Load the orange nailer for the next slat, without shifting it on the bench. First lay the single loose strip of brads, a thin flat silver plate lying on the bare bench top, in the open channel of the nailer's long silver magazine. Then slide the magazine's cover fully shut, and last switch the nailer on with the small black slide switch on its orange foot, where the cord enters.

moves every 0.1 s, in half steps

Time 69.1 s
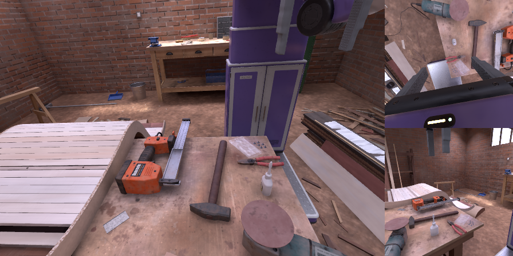C532 R555519348500600500400500503110e638470353

R499498501500500500497
R489506499499502501500
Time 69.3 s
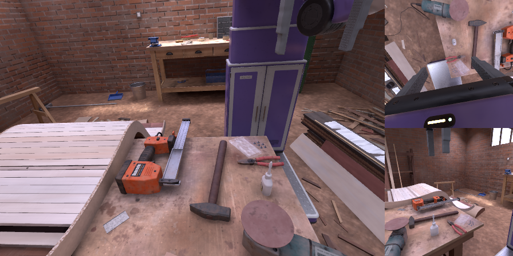C532 R555519347500600500400500503110e638470353

R472520496496506501493
R449536492496510501500
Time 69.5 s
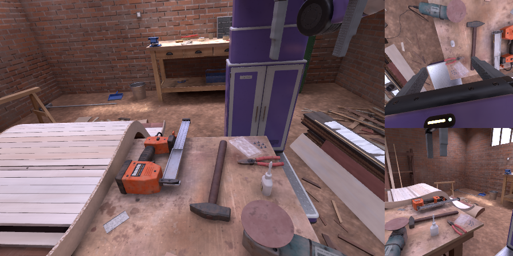C532 R553521347500600499400500505110e636471352

R430548488494514503487
R420556486491516505500
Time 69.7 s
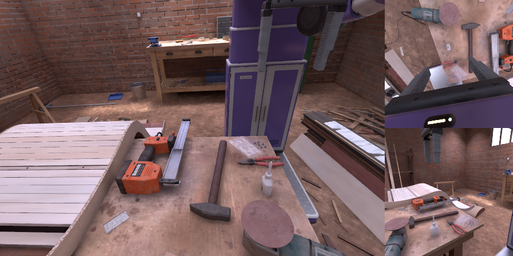C532 R543529345498600496401499512097e630474349

R417560486491518505495
R416560485491518505500
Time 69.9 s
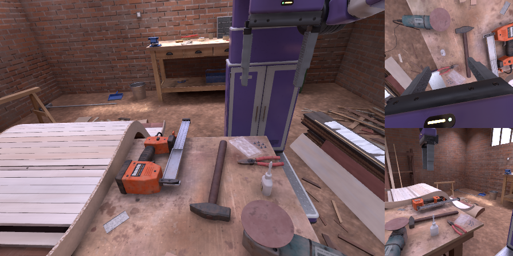C532 R536534344497600494401498517092e623477346

R416560485490518504495
R416560485488518505500
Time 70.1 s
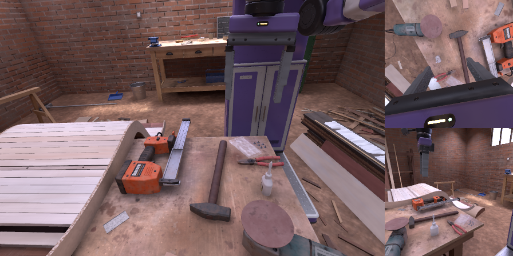C532 R527541342496600491403498524087e615481344

R414560486490518507495
R416558485491518505500
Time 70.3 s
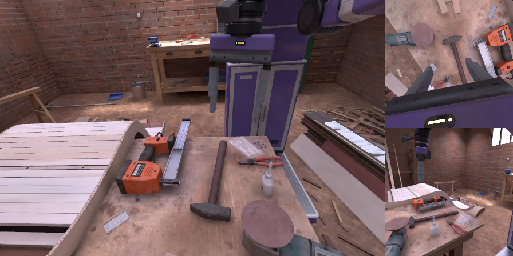C532 R516549340493599488405497532082e607485342

R416558485491518505495
R416560485490516507500
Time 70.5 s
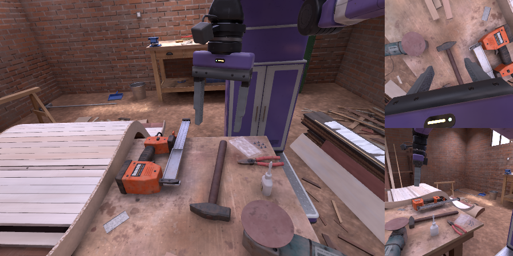C532 R509554338491599486407497537077e600489342

R416560485490516507495
R414560486490518507500
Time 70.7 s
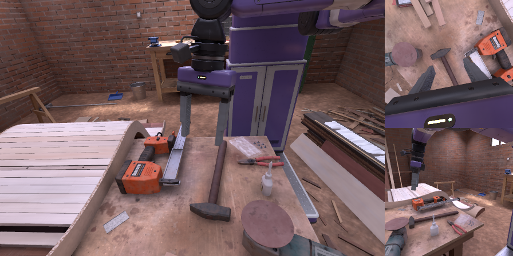C532 R497563336488598483410496544072e592493342

R414558486490518507495
R416558485491518505500
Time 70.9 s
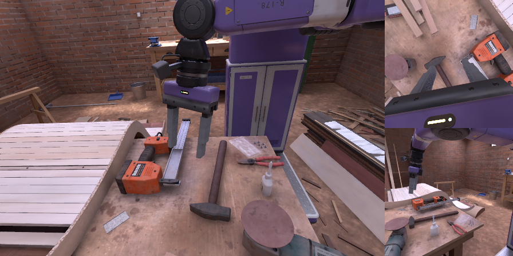C532 R488570335485597481414496550067e585497343

R416560485491518505495
R414560483490518507500
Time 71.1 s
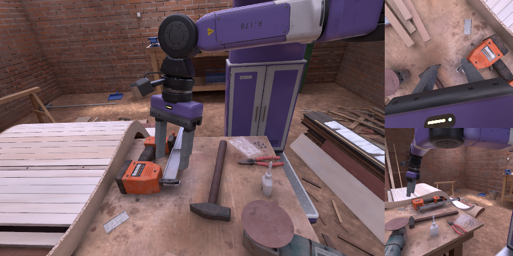C532 R478577333482596479417497556062e577502344

R414558483490518507494
R416558485490518507500
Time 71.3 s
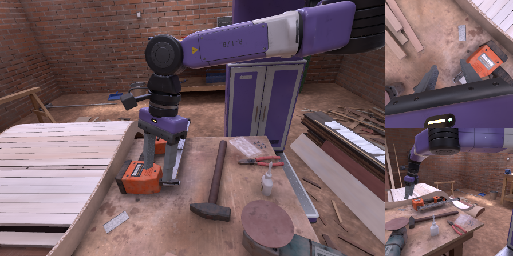C532 R471582331480595478420497560056e570507347

R416558485490516507496
R419556485488516505500
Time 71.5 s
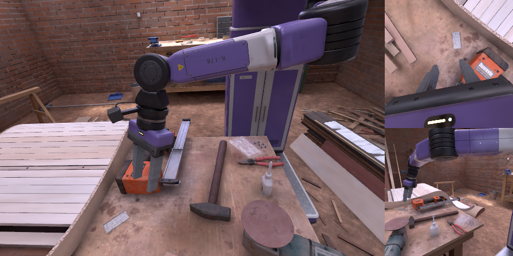C532 R460590329476594476425498567052e562511350

R423552487491516505500
R435544489493514504500
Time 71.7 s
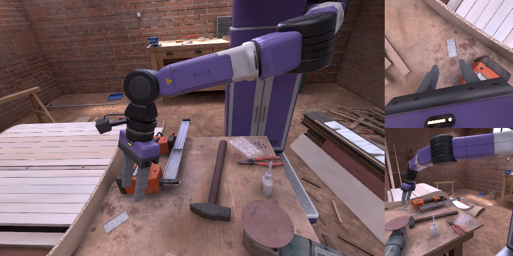C532 R452596328474593475430499571052e555516355

R454530491493510504500
R473514495
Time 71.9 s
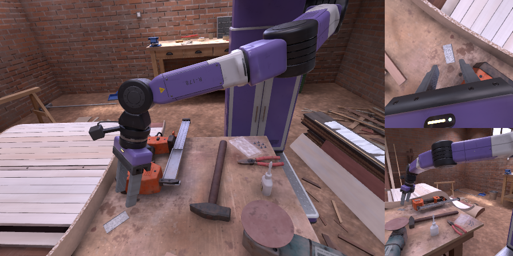C532 R447599327472592474432500573052e549519359

R492504497497502503497
R499498501500500503497
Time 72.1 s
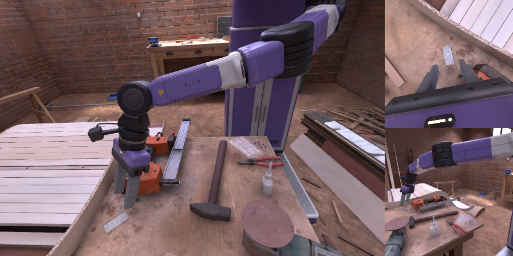C532 R447600327471592473432500573050e548520360

hold
R501496501500500500500
hold
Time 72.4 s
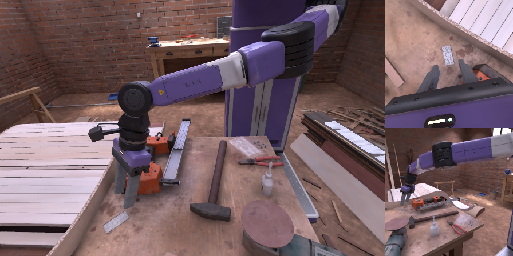C532 R447600327471592473432500573049e549520360

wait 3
R503494500
R503492500
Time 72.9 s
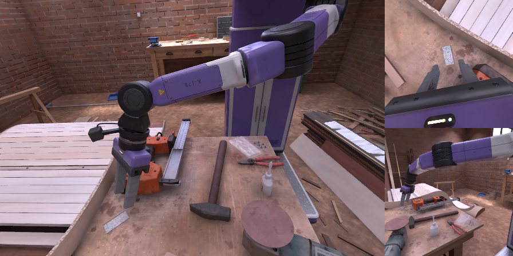C532 R447600327471592473432500573049e549520360

hold
hold
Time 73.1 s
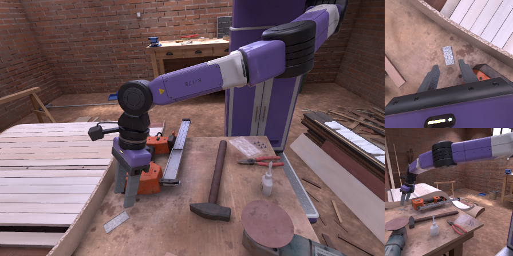C532 R447599327471592473432500573049e549519360

hold
R494518497500500500497
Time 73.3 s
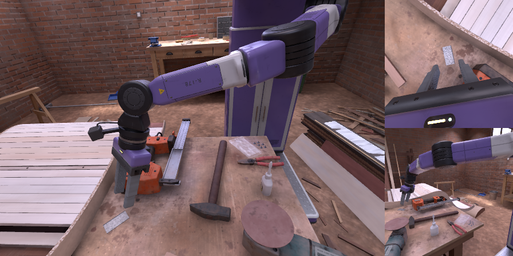C532 R447600326471592473432500573049e549519360

R486540491500500500494
R484552488
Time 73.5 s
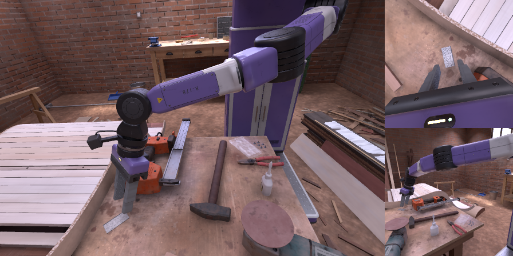C532 R445606325472592474432500573043e546522362

R485550487
R489542488
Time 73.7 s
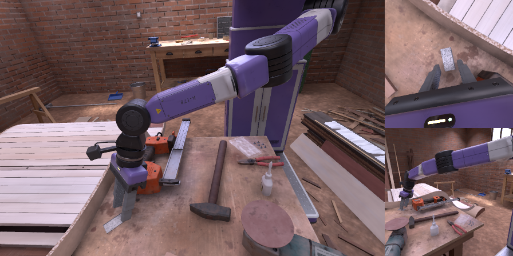C532 R443611324472592474432500573043e542526367

R492532491
R496516496
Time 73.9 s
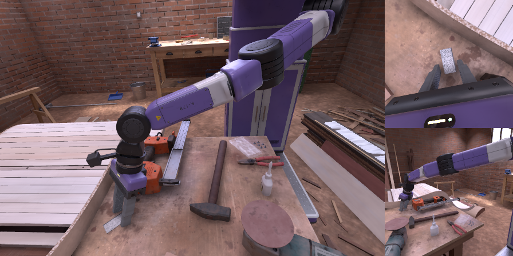C532 R442614323472592474432500573043e539529370

R497502500
R499502499
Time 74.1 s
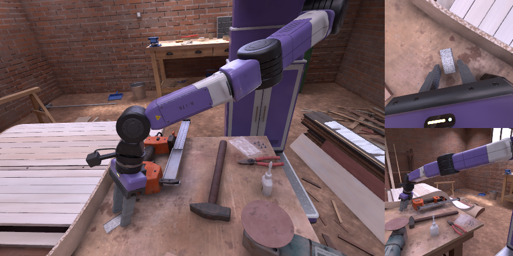C532 R442614323472592474432500573043e538529371

hold
R499502499499500501475
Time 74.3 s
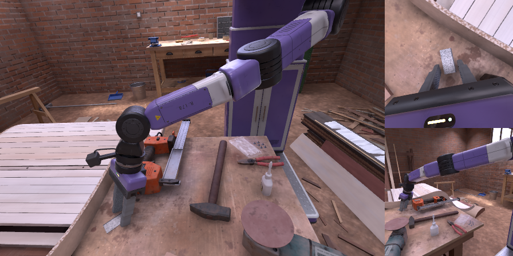C532 R442614323472592474432500573043e538529371

hold
hold
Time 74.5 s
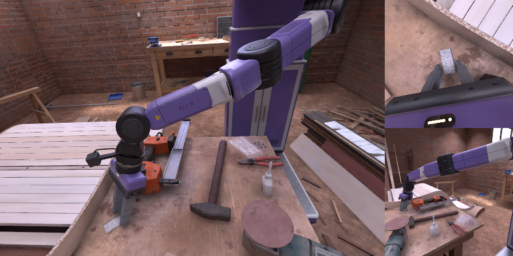C532 R442614323472592473432500573029e538529371

hold
hold
hold
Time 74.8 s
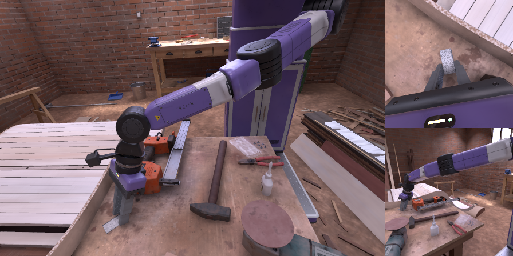C532 R442614323471592473432500573029e538529371

R501498501
R504480502500496500500
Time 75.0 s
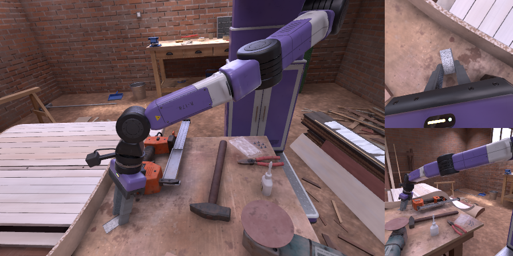C532 R442614323471592473432500573029e538529371

R506454503500492500500
R505422506500488500500
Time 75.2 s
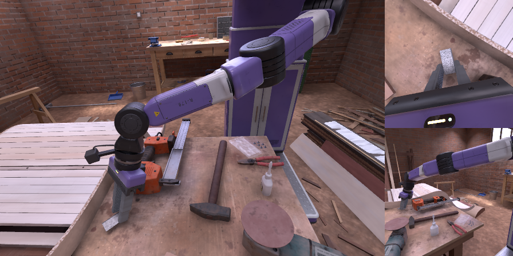C532 R442610323472592472430500571029e540527369

R509406510500484500500
R519402521500480500500
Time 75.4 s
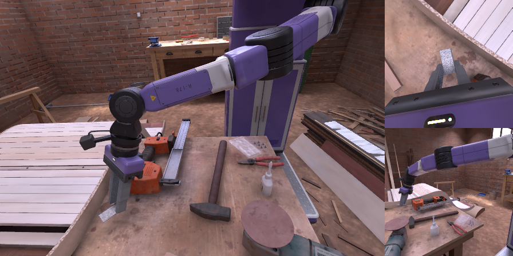C532 R443603324473592471427500568029e542520365

R530410535501478499500
R539432551501472499500e530456473
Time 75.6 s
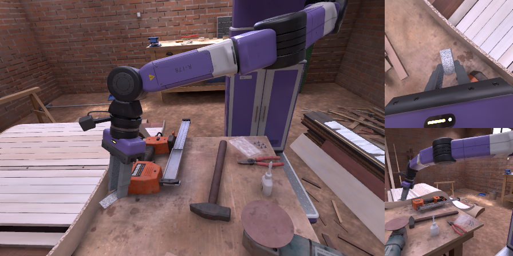C532 R446590327476592468420500560029e546514361

R547454566501468499500
R555476578501466499500
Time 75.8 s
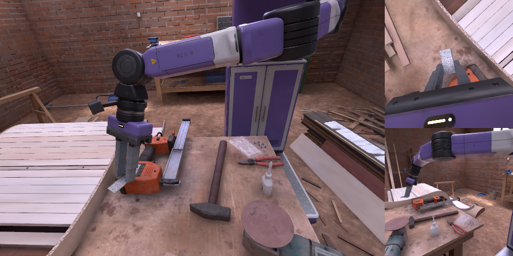C532 R449586332479592466415500553029e549510359

R560490583501466499500
R563500586501466499500
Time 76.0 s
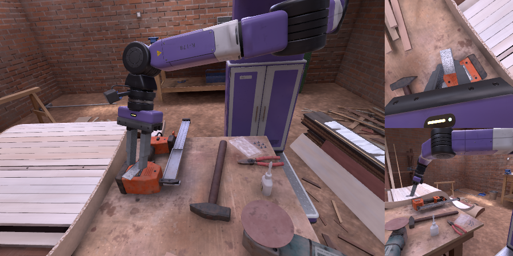C532 R457585343484592463408500539029e551508357

R561502588501468499500
R560516583501468499500
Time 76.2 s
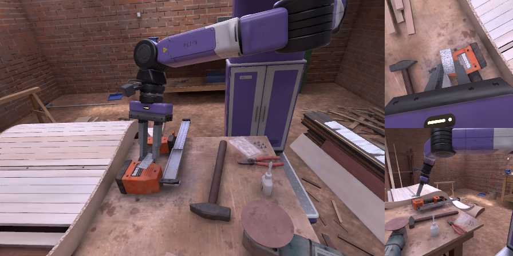C532 R463585353489592462404500528029e552507356

R555530578501468499500
R547548566501476499500
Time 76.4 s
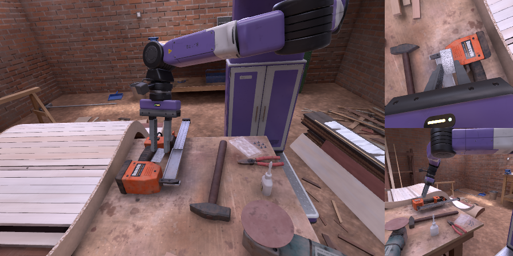C532 R469588361493592461401499516029e551508357

R537560555501486499500e493544507
R524554538
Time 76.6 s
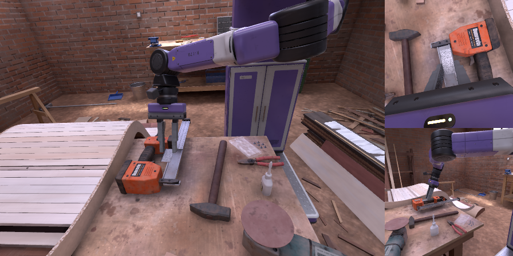C532 R472593365495592461401500511029e551512357

R515540522500498500500
R508520509500498500500
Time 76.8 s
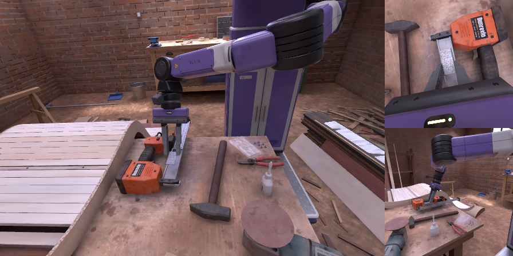C532 R475600369496592461400500509029e551515358

hold
R501498501
hold
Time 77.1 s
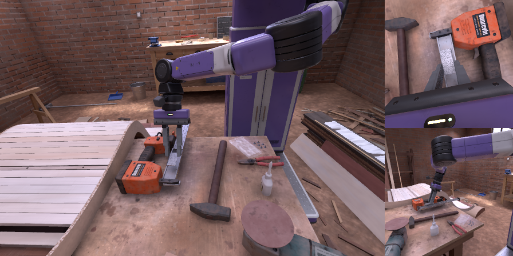C532 R475600369496592461400500509029e550516358

hold
hold
R500502500506500500500
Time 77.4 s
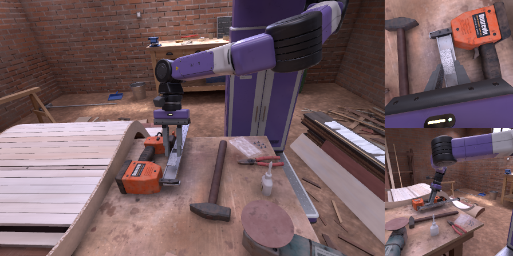C532 R475601370496592461400500509029e550516358

R500506500510500499500
R500510500511502498500
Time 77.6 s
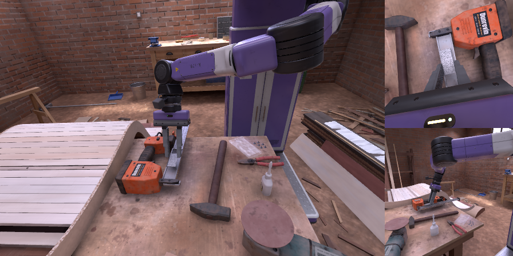C532 R475602369497593465400500509029e551517357

R500510500510502499500
R501512499
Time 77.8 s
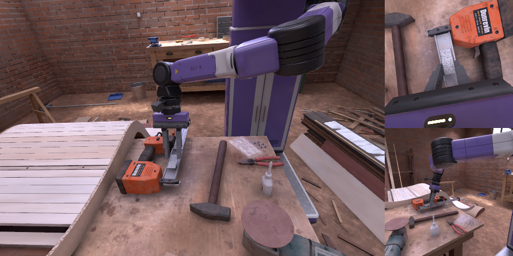C532 R475603369497595467400500510029e552518357

R503514500
R501510501
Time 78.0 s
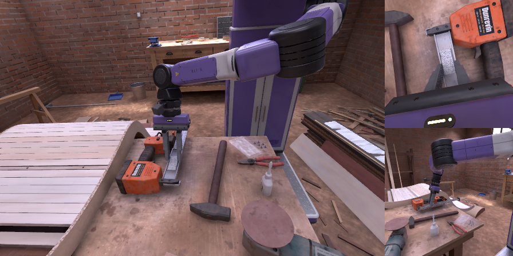C532 R475605369497595469400500510029e552519357

R501502501500500500510
R501498501500500500509
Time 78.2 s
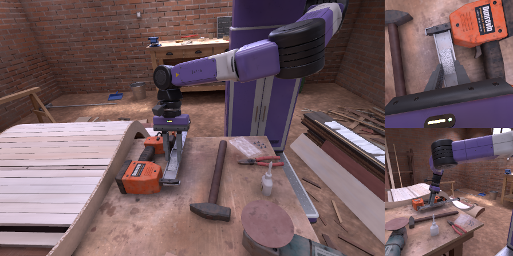C532 R475605369497595469400500510029e552519357

hold
hold
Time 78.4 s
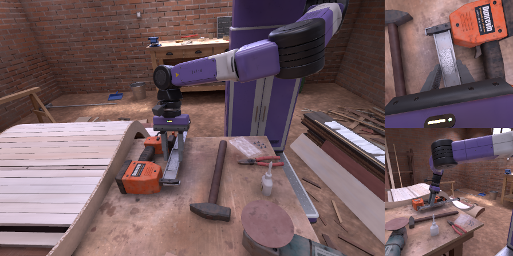C532 R475605369497595469400500510038e552519357

hold
hold
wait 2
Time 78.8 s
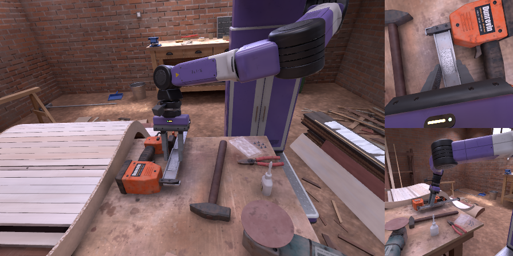C532 R475605369497595469400500510038e552519357

R503476503500498500500
R504452507501494501500
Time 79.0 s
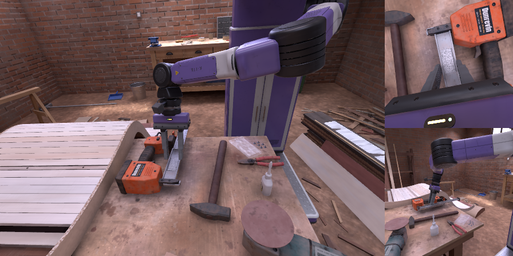C532 R475602370497595469400500509038e552518357

R505432517503484503500
R507430529504476504494
